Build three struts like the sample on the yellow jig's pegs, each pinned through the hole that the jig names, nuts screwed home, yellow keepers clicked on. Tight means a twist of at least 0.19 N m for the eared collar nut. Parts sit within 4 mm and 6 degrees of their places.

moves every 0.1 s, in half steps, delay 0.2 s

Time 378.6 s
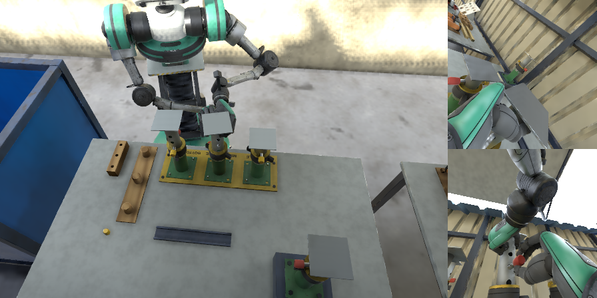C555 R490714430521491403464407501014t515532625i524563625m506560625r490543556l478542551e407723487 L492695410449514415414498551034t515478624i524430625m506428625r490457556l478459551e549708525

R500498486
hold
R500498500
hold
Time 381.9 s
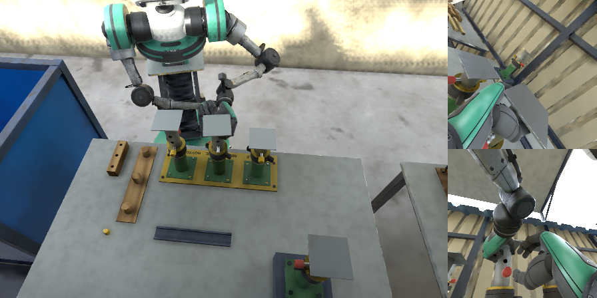C555 R488714440521491403465406501031t515524624i524570625m506570626r490540566l479539560e404725489 L492698410439514422421498562034t514478624i524430625m506428625r490457556l478459551e552707529

L501508504500512500500
L501510504500508500500e500504510
L500510502e497510508
L500510502e495508503
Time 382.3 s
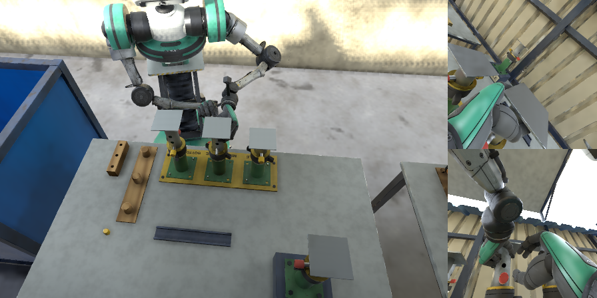C555 R488714440521491403464407501031t515524624i524570625m506570626r490540566l479539560e404725489 L491701410431514429428498569034t514478624i524430625m506428625r490457556l478459551e552707532

L498500502500500498500e500500502
Le500498500
R497498504 L499496504
hold
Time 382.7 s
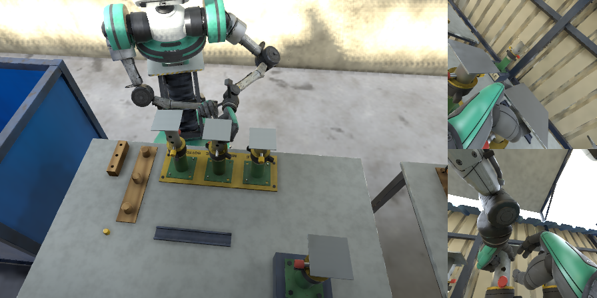C555 R488714440521491403464407501031t515524624i524570625m506570626r490540566l479539560e404725489 L491703410431514429428498570034t515478624i524430625m506428625r490457556l478459551e551708532

hold
hold
L498500502500500500500t504480495i499510498m500510497
Lt499500500i500501500m500501500
Lt500501500i500499500m500499500
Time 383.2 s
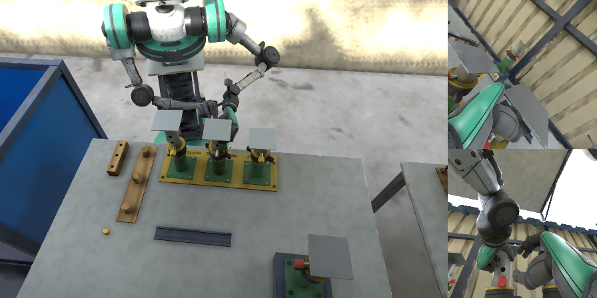C555 R488714440521491403464407501031t515524624i524570625m506570626r490540566l479539560e404725489 L491703410431514429428498570034t515478624i524430625m506428625r490457556l478459551e551708533

Lt500501500i500498500m500498500
Lt501500500i500498500m500498500
Lt501501500i500497500m500498500
Lt501508500i500492500m500492500r500501504l500501503
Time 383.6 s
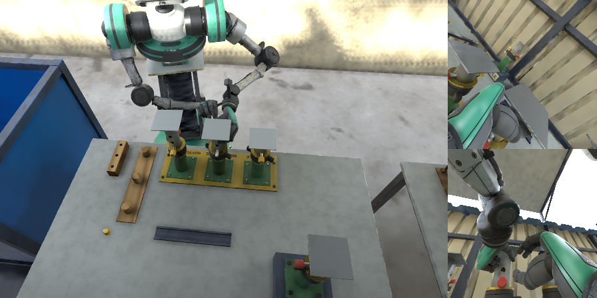C555 R488714440521491403464407501031t515524624i524570625m506570626r490540566l479539560e404725489 L491703410431514429428498570040t514481624i524428625m506426625r490457556l478459551e551708533

Lt501515500i500487500m500487500
Lt501513500i500488500r500502507l501502506
Lt500507500r500500504l501501503
Lt500501500r500499504
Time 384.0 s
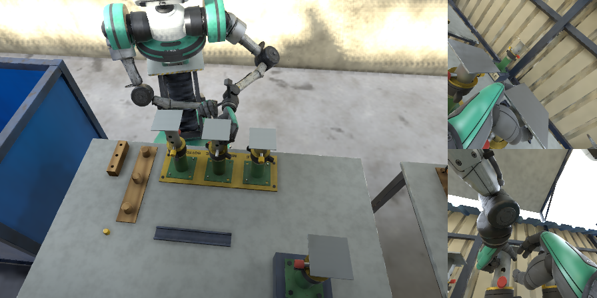C555 R488714440521491403464407501031t515524624i524570625m506570626r490540566l479539560e404725489 L491704410431514429428498570063t515493624i524416625m506414625r490458560l478460554e551708533

L500498500t500499500r500500502l500500502
Lr500500502
hold
Lr500501502l500500502
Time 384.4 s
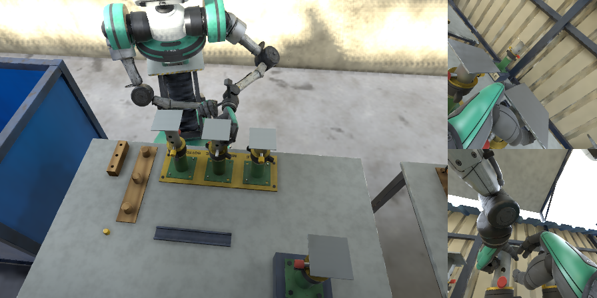C555 R488714440521491403464407501031t515524624i524570625m506570626r490540566l479539560e404725489 L491703410431514429428498570067t515494624i524413625m506413625r490458564l478461558e551708533

hold
Lr500501502l501500501
Lr500501502l501500501
hold
L498500498
L499502496
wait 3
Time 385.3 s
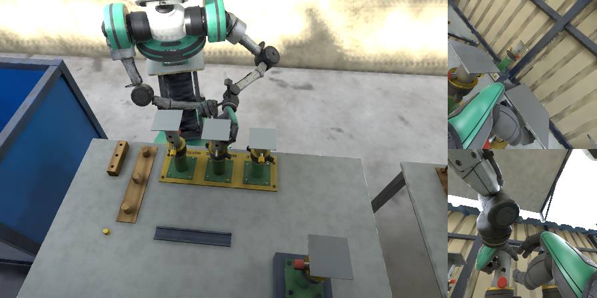C555 R488714440521491403464407501031t515524624i524570625m506570626r490540566l479539560e404725489 L492704410431514429428498570066t515494624i524413625m506413625r490460566l479461560e551708532

L510498512
L524494526
L544490544e521480558
L552488553r500500499e519478572
L542490543503500492500e522468554
